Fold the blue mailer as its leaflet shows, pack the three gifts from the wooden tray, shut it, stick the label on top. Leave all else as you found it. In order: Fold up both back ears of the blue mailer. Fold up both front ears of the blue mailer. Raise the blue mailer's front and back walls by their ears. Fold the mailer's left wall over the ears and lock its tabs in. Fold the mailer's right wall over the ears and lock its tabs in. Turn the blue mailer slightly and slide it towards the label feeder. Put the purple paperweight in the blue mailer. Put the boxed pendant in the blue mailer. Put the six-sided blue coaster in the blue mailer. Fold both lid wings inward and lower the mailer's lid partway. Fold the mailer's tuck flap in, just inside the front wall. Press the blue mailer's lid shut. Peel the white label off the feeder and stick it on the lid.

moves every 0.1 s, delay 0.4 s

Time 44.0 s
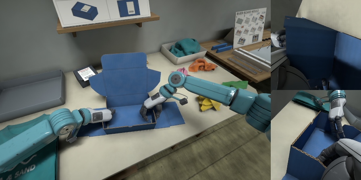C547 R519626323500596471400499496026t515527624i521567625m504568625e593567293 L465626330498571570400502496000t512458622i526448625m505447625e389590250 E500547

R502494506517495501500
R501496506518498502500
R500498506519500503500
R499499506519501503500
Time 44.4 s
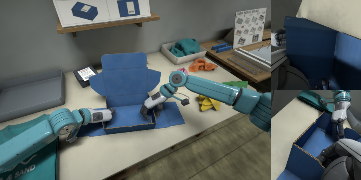C547 R520624324502599483401500489026t515527624i521567625m504567625e595566293 L465626330498571570400502496000t512458622i526448625m505447625e389590250 E500547

R499500507519501503500e514497491
R499501508519501502500
R499502509519500502500
R499504509518500503500
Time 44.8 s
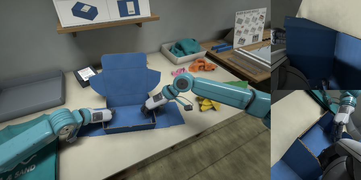C547 R521623327499600506401500486026t515527624i521567625m504567625e601565290 L465626330498571570400502496000t512458622i526448625m505447625e389590250 E500547

R499504510517500503500
R499505509516500502500
R499504508513500501500
R499503506509500501500
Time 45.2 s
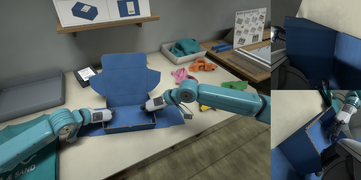C547 R520623332496593537401500487026t515527624i521567625m504567625e606564286 L465626330498571570400502496000t512458622i526448625m505447625e389590250 E500547

R500502504505500501500
R500501502
hold
hold
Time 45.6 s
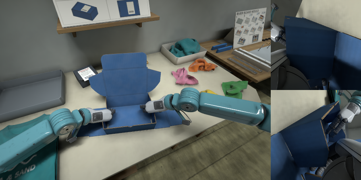C547 R519623335493584554401500487026t515527624i521567625m504567625e608568282 L465626330498571570400502496000t512458622i526448625m505447625e389590250 E500547

hold
R499500502t500504500i500496500m500496500
R499500502500499499500
Ri500495500m500495500
Rt500503500i500495500m500495500
Rt500503500i500495500m500496500
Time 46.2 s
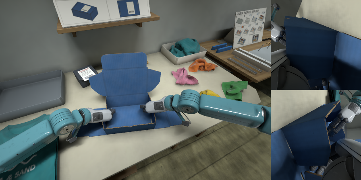C547 R519624336492581558401500487025t515527624i521567625m504567625e609569281 L465626330498571570400502496000t512458622i526448625m505447625e389590250 E500547

Rt500503500i500495500m500495500
Rt500503500i500495500m500495500
Rt500503500i500495500m500495500
Rt500504500i500495500m500495500
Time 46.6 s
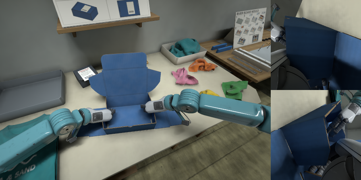C547 R519623336493581558401501486015t515531624i521561625m504561625e608569282 L465626330498571570400502496000t512458622i526448625m505447625e389590250 E500547

Ri500494500m500495500
Rt500504500
Rt500501500i499498499m500499500
R500501502t501513496i499491496m500496498
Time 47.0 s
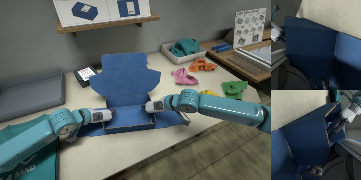C547 R519623336493581558401501487005t516535624i521555626m504555625e608569282 L465626330498571570400502496000t512458622i526448625m505447625e389590250 E500547

Rt502524489i498485492m500493495
Rt504531485i498483491m500491495
hold
Rt504529486i500480490m501490495
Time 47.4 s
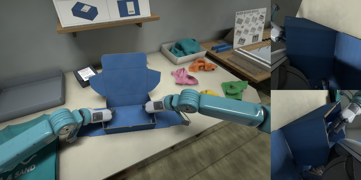C547 R519623336493581558401501486000t515536625i521550626m504552626e608569282 L465626330498571570400502496000t512458622i526448625m505447625e389590250 E500547

hold
R500499501
hold
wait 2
L499507502499500501500t504484493i494512494m500507497
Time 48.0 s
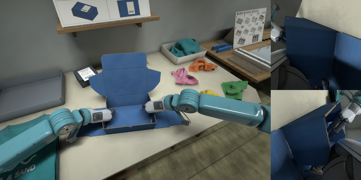C547 R519623336492581558401500486000t515539624i521550625m504551625e608569282 L465626330498571570400502496000t512458622i526448625m505447625e389590250 E500547

L500503501500500500500t501496499i498502499m500502499
L501502501t500501500i501500500m500499500
Lt501501500i501499500m500499500
L500503501499500500500t501501500i501499500m500498500
Lt501502500i501498500m500498500
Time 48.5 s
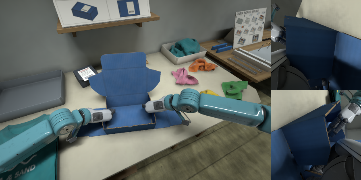C547 R519623336492581558401500486000t515539624i520550625m504551625e608569282 L465626330498571570400502496000t512458622i526448625m505447625e389590250 E500547

L499503501t502508501i500492500m500492500
Lt503515501i499488500m499489500
Lt502512501i497489500
Lt501506501i496493500
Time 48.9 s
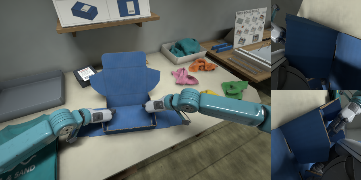C547 R519623336492581558401500486000t515539624i520550625m504551625e608569281 L466625329499571570400502496000t512461623i527446625m506445625e389590249 E500547

Lm499498500
Li497499500
Lt501499500
hold
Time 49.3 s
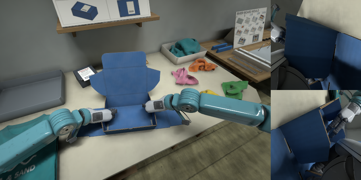C547 R519623336492581558401500486000t515539624i520550625m504551625e608569281 L466625329499572570400502496023t514473624i526435625m505435625e389590249 E500547

R501503500502500500500 L499504504502500500500
R501504499503501501500 L499505507503500501500
R501506498504501501500 L498505508503500501500
R500508497504500500500 L498505509504500501500
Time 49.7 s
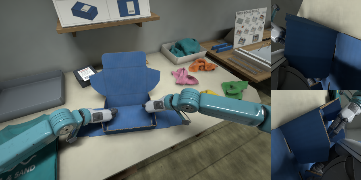C547 R519623336492581558401500486000t515539624i520550625m504551625e608569281 L466625329499572570400502496026t515474624i521432625m504433625e389590249 E500547

R500509497504500500500 L498505509504500501500
R500509497504500500500 L498505508504500501500
R500509498505500500500 L498504505
R500508498505500501500
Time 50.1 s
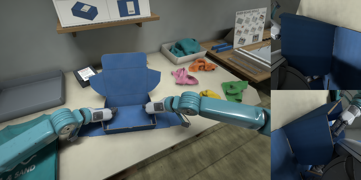C547 R519623336492579561401500487000t515539624i520550625m504551625e609570280 L465626331498570572400502496026t515474624i521432625m504433625e389590250 E500547

R501507499505500501500
R501506500504500500500
R501506500504500500500
R501506500504500500500
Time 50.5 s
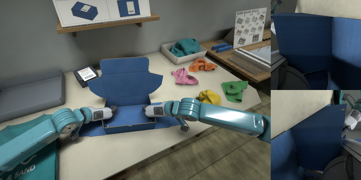C547 R519626335491574567401500487000t515539624i520550625m504551624e609574277 L465626334498567574400501496026t515474624i521432625m504433625e390591250 E500547

R501506500503501500500
hold
hold
L499503501501499500500
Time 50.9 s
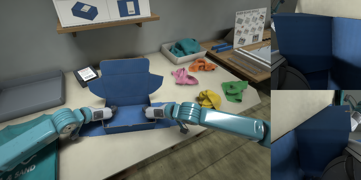C547 R519626334490570571401500486000t515539624i520550625m504551624e610576274 L465626334498567575400501496026t515474624i521432625m504433625e390591250 E500547

L499500501499498500500
L499496500496497500500
L500489499493495500500
L500484498489493500500
L500478495486494499500
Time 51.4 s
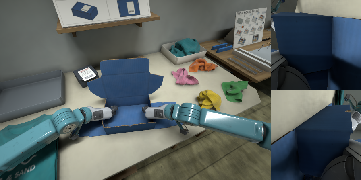C547 R519626334491569571401500487000t515539624i520550625m504551625e610577274 L465626334498567575400502496026t515474624i521432625m504433625e390591250 E500547

L500475491483497499500
L499474488482500498500
L498474488481501498500
L497475488481501498500
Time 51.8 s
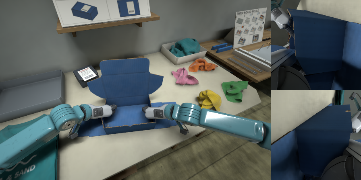C547 R519626334491569571401500487000t515539624i520550625m504551625e610577274 L464623333493574567401501489026t515474624i521433625m504433625e391591252 E500547

Rt503529486 L496477488481501498500
L494479489481500498500
L491481490481499497500
L487484492482499495500
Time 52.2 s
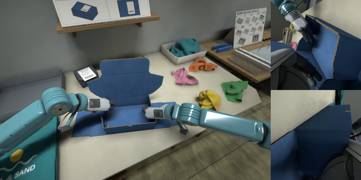C547 R519626334491569571401500487000t515539624i520550625m504551625e610577274 L464612328494588547401500487026t515474624i521433625m504433625e390585260 E500547

L483487494484499494500
L484491496487499495500
L488494497490498496500
L494497499494499498500
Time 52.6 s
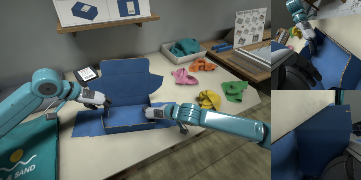C547 R519626334491569571401500487000t515539624i520550625m504551625e610577274 L462604322497597525401500487026t515474624i521432625m504433625e389580266 E500547

hold
hold
L500501500
L500501500
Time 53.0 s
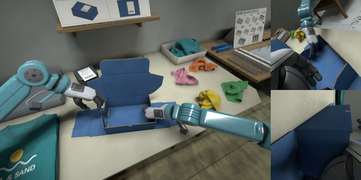C547 R519626334491569571401500487000t515539624i520550625m504551625e610577274 L456599319505600503401505484026t515474624i521433625m504433625e387577266 E500547

Lt500501500i500498501
Lt500509502i499489503m500508494
Lt500522502i497476502m501519478
Lt500529500i495472499m502520463
Lt500529497i495474496m502512461
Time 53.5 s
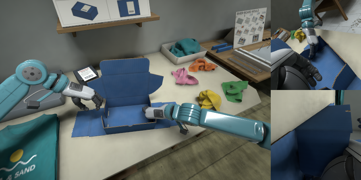C547 R519626334491569571401500487000t515539624i520550625m504551625e610577274 L455599318505600501401505484026t515474624i521432625m504433625e387576266 E500547

Lm501505473
Lm500502489
Lm500501495
hold
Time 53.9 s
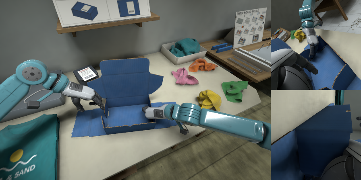C547 R519626334491569571401500487000t515539624i520550625m504551625e610577274 L455599318505600501401505484053t515498626i518405627m506454595e387576266 E500547

L498502500t500491501i500505501
L493504500500499499500t500485501i500511501
L487507499501499497500t500486499i500511501
L481510498501499496500t500489494i500512495
L477512498501499495500t500490488i500513488
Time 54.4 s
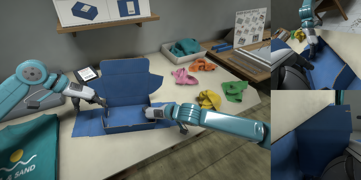C547 R519626334491569571401500487000t515539624i520550625m504551625e610577274 L455599318505600501401505484071t515512623i515395624m506456575e387576266 E500547

L475512498501498495500t501489484i501514483
L475513498501498495500t501491488i501511488
L476513498501499496500t501489493i501510494
L477515498501499496500t499497499i499499500
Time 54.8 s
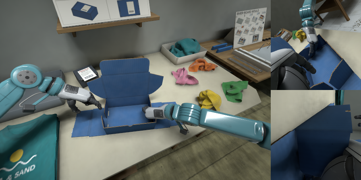C547 R519626334491569571401500487000t515539624i520550625m504551625e610577274 L451602318509600502402509483047t515495623i515409624m506456575e383576261 E500547

L478516498500499497500t500492497i501507497m500500497
L480518498500499498500t500498499i500504499m500500499
L483520499i501505500
L487523499t501500501i500501501m500500501
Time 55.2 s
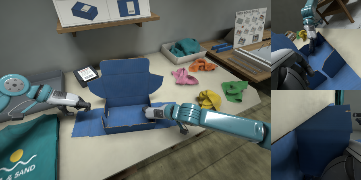C547 R519626334491569571401500487000t515539624i520550625m504551625e610577274 L441607316516599503403516481026t516482607i516426608m506456575e378575251 E500547

L490525500500500500500t500498500i500503499
L493525500t501492498i502508497m500500498
L496523500t500500499i500501500m500500501
L497518500t500501500i499497501
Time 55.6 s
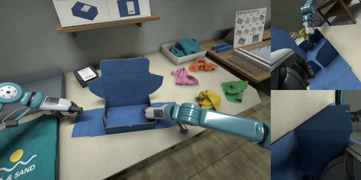C547 R519626334491569571401500487000t515539624i520550625m504551625e610577274 L433613316519598504404520480018t516477606i517430607m506456573e377575245 E500547

L498513500
Rt502529486i499481491m501491496 L499508500t500501501
hold
hold
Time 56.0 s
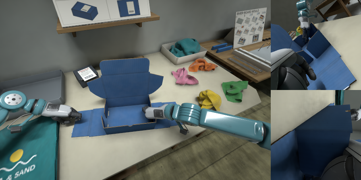C547 R519626334491569571401500487000t515539624i520550625m504551625e610577274 L429624315520598504404520480012t517473605i518436606m506456573e378578244 E500547

hold
L500508500
L501515501500501500500
L503513501
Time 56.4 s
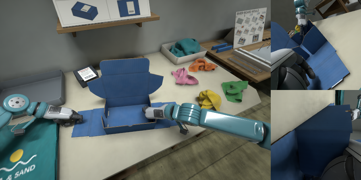C547 R519626334491569571401500487000t515539624i520551625m505551625e610577274 L428628315520598504404520480017t517475606i517431607m506456574e379579244 E500547

L505504502
L507503501
L508502501
L506502500
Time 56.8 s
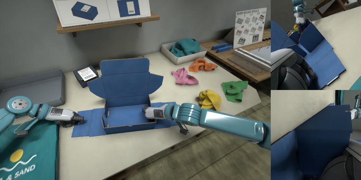C547 R519626334491569571401500487000t515539624i520551625m505551625e610577274 L429631315520598504404520481017t517475606i517431607m506456574e380581244 E500547

L504501501t500500501
L503500500
L503499500
L502499500
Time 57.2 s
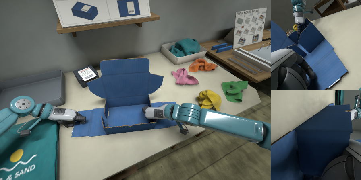C547 R519626334491569571401500487000t515539624i520551625m505551625e610577274 L431631316519598504404519481017t517476606i517431607m506456574e381582245 E500547

L502498501t501498499
L502496501
L502495501
L503494500t500497498
L503493500500500499500
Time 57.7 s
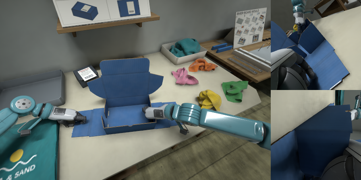C547 R519626334491569571401500487000t515539624i520551625m505551625e610577274 L431631316519598504404520481018t517477607i517431607m506456574e381582245 E500547

L504492500t500496498
L504490501
L506488501500500499500
L507486502t500496499
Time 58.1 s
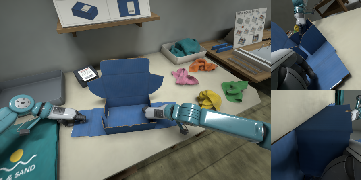C547 R519626334491569571401500487000t515539624i520551625m505551625e610577274 L431629316519598504404520481018t517477607i517431607m506456574e380581245 E500547

L509485502500500499500t500497500
L509485502500500498500t500501501
L511485501t500502501
L513486502
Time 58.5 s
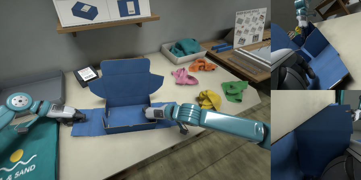C547 R519626334491569572401500487000t515539624i520551626m505551625e610578274 L433626316520598504404521481017t517476606i517431607m506456574e380580245 E500547

L515489502500500499500
L517492502500500498500
L518495503
L519498503500500498500
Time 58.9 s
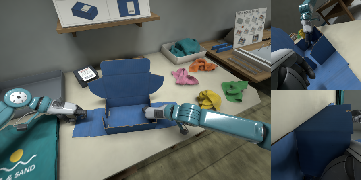C547 R519626334491569572401500487000t515539624i520551626m505551625e610578273 L437619316522597504404523481015t517474606i517431607m506456574e379579246 E500547

L519501503
L518502503501500499500
L511501502
L504501501
